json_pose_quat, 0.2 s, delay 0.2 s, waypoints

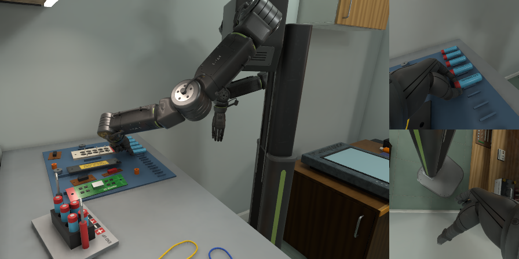R 87 -250 864, -5 -60 -80, 10 79 -60, 81, tips 13 -10 103, 18 89 104, 3 90 105, -11 90 102, -24 88 86. L 483 65 880, -44 -25 -86, -50 87 0, 6, tips 13 -26 104, 13 -52 105, 5 -37 60, -9 -34 53, -18 -33 48. Base. Camera 298 1018 1285, -6 -95 -31, -100 5 3
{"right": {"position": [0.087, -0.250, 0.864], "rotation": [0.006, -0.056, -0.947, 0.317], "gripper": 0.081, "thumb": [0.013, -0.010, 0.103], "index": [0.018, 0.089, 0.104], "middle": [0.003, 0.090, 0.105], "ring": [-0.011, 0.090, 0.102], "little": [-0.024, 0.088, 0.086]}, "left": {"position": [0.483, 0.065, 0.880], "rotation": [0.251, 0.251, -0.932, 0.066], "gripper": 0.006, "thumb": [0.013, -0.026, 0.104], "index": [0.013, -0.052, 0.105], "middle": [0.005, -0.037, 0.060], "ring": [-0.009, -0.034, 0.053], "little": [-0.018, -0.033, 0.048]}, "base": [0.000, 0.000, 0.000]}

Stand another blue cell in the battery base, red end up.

{"right": {"rotation": [0.006, -0.056, -0.947, 0.318]}, "left": {"position": [0.495, 0.131, 0.955], "rotation": [0.128, 0.287, -0.949, 0.036], "gripper": 0.000, "thumb": [0.014, -0.039, 0.101], "index": [0.015, -0.040, 0.101], "middle": [0.005, -0.037, 0.056], "ring": [-0.008, -0.034, 0.049], "little": [-0.018, -0.034, 0.044]}}
